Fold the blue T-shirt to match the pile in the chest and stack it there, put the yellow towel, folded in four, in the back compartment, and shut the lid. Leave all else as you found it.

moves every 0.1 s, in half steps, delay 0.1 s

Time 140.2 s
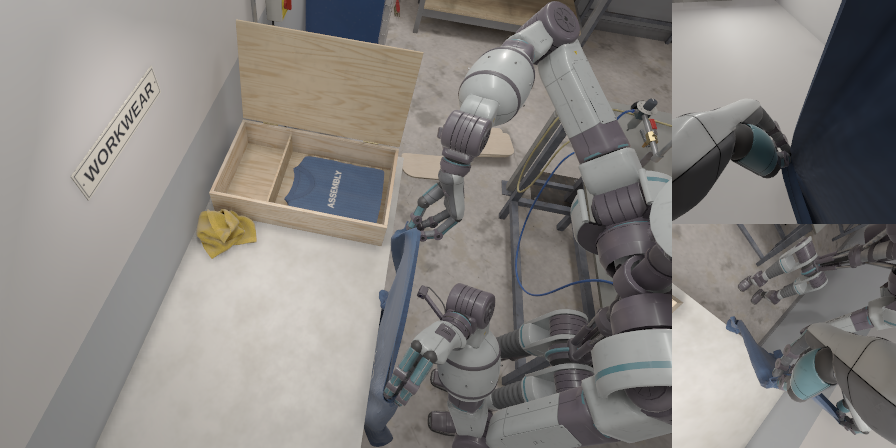C557 R558708386430564470571561464000t522555651i537565654m507566653e642647495 L539708292442548434533588534000t521445651i529430654m505431653e614800279

R470546507504502501500 L470544502508514488500
R470546507e478502490 L471542505508516488500
R472546507503500503500e479502488 L471544505510516489500
R472544507506502502500e476506490 L470544500510514489500
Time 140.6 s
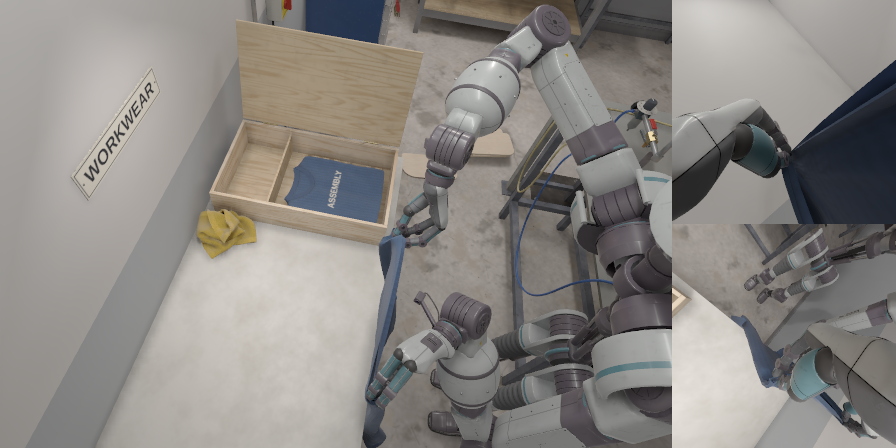C557 R551718387429565473570562465000t522555651i537565654m507566653e637649493 L532718293440557444545582536000t521445651i529430654m505431653e618802278

R471546505506502502500e474508491 L470544500510514489500
R471546505506502502500 L470544502510514489500
R470546507 L470546502508514488500
R470542507503500503500 L470542502508514488500e516504484
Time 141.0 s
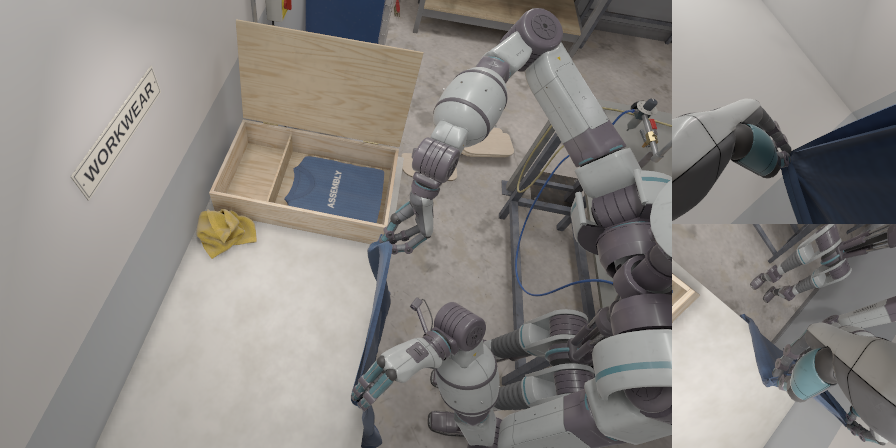C557 R545728388428565476569564466000t522555650i537565654m507566653e631651491 L526728294440566455555575537000t521445651i529430654m505432653e622804277

R472546507506500502500 L470544502510516489500e515502482
R473546505506502502500 L470542502510516489500e513504486
R471548505506502502500 L470546500510514489500e515504488
R471546505 L470544502510514489500e513502488
